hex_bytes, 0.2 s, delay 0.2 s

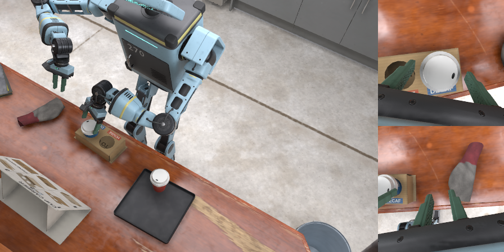R -469 1471 1258, -15 92 -35, -91 0 40, 30. L -319 1556 1122, -32 92 -22, -58 -1 82, 96. Base. Camera 1676, 7 80 59, 100 -9 0

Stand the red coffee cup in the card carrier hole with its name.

800800800800800800BAD7765D67A784980179116A800800800
